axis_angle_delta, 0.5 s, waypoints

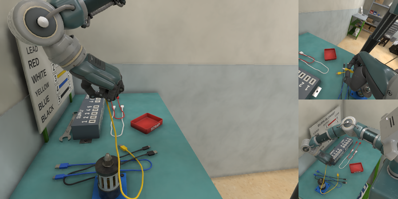R 536 -184 1017, 2 -35 -94, -100 -7 1, 0, tips 18 36 106, 19 54 107, 7 45 63, -10 43 55, -22 42 51. Base. Camera 498 245 1194, -17 -91 -39, -99 17 4

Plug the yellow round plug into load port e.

position: 0.1 0.3 0.1; rotation: -0.98 0.19 -0.09 0.2; gripper: 0.1; thumb: 0.0 0.6 -0.3; index: 0.1 -0.6 -0.3; middle: 0.0 0.0 0.0; ring: 0.0 0.0 0.0; little: 0.0 0.0 0.0
base: -0.6 -2.8 0.2
